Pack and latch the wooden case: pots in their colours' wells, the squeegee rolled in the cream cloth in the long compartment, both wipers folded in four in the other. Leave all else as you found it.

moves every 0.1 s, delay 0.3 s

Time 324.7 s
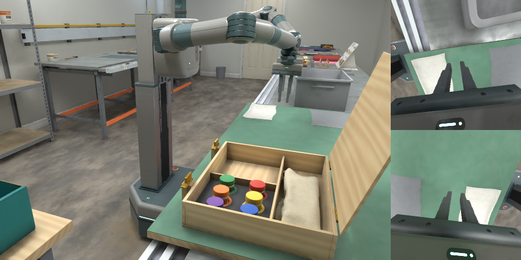C520 R611590584499600500406499534021e545507535 L631589642499600500594501466021e610494718

R557529481 L554529478
R549534484 L546534482
R539537487 L536537486
R526534491 L524534490
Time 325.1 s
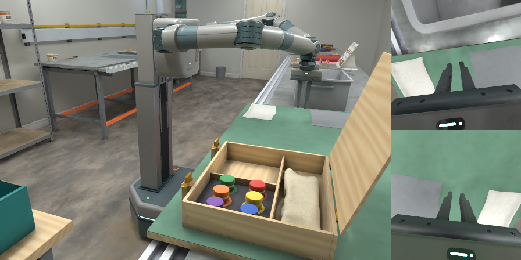C520 R631596578499600500406499534021e555514546 L650596635499600500594501466021e612505705

R515529495 L513529494
R507521498 L506521497
R502515499 L502515499
R500510500 L500510500
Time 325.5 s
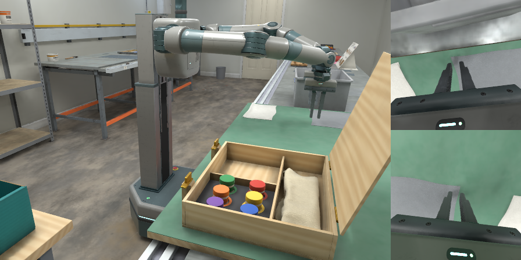C520 R643607574499600500406499534021e561524556 L662607630499600500594501466021e611516695

R499507500 L499507500
hold
R499502500500500500497 L498502501500500500497
hold
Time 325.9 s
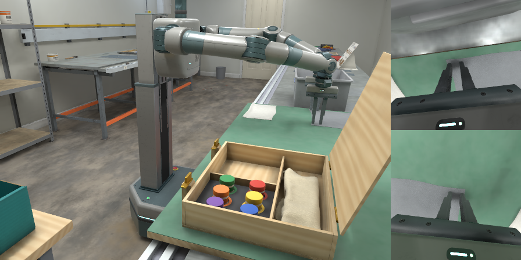C520 R644612574500600500406500534021e562526558 L663612630500600500594500466021e611519693

hold
L499502500
hold
R498502500
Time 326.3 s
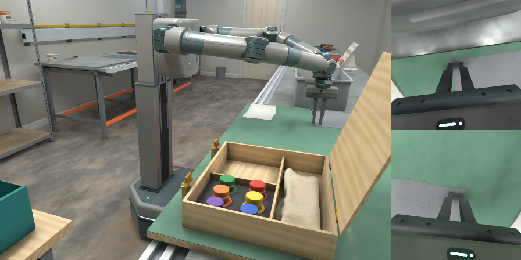C520 R644612574500600500406500534019e562527559 L663612630500600500594500466019e611520693

hold
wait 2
R495502501 L495502502
R491502503 L491502503
R484502505 L485502506
